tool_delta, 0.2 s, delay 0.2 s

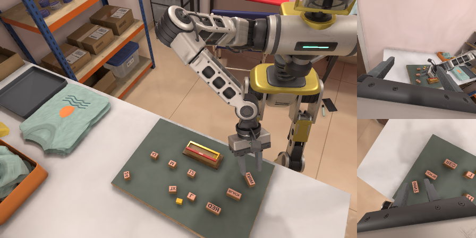R 166 692 338, 10 89 -45, -97 -2 -25, 40. L 458 392 365, -80 24 -55, -58 -13 80, 110. Base. Camera 831, -7 78 62, 100 8 0

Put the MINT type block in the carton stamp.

R467486550502488499500 L500500500 B500500500
